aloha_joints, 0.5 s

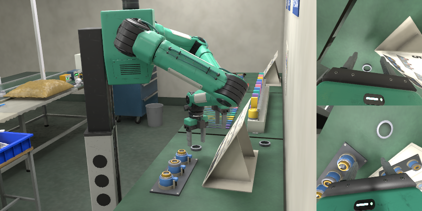R joints 62 15 -114 111 52 -74 -18, 321 8 83, -1 0 -100, 81 58 -1, 71. L joints 70 39 -108 109 -115 67 -89, 457 156 116, -3 -1 -100, 23 -97 0, 71. Torso joints 835. Base. Camera 195 -1530 684, -3 96 -26, 100 2 -5
[1.214, 0.674, -1.883, 1.894, -2.003, 1.175, -1.559, 0.65, 1.082, 0.257, -1.986, 1.941, 0.916, -1.293, -0.315, 0.64, 0.835, 0.000, 0.000, 0.000]

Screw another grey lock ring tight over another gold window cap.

[1.165, 0.604, -1.762, 1.463, -1.781, 1.124, -1.524, 0.65, 1.028, 0.007, -1.987, 1.653, 0.963, -1.256, -0.522, 0.64, 0.835, 0.000, 0.000, 0.000]
